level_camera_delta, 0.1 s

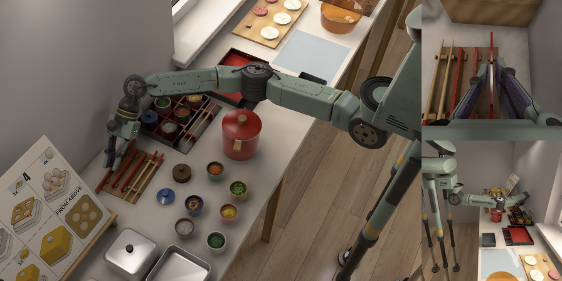R -293 1204 843, -30 72 -63, -90 0 44, 13. Base. Camera 1247, 0 79 61, 100 -1 0

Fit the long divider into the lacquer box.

R500508500500500500500 B500500500
